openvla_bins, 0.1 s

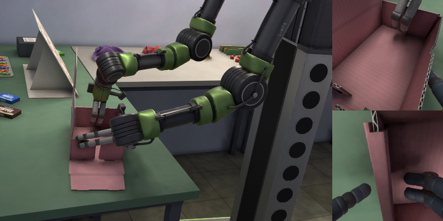R -249 36 1457, -28 90 35, 19 40 -89, 43, tips 0 -31 129, 12 29 130, -12 29 130. L -175 83 1295, -58 18 80, 79 -10 60, 126, tips 0 62 145, 12 -107 125, -12 -103 128. Base. Camera 650, 13 -91 -38

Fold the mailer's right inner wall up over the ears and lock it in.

129 117 125 129 129 125 92 128 128 128 128 128 128 128 128 128 128 128 128 128 128 128 255 128 128 128 128 128 128 128 128 128 128 128 128
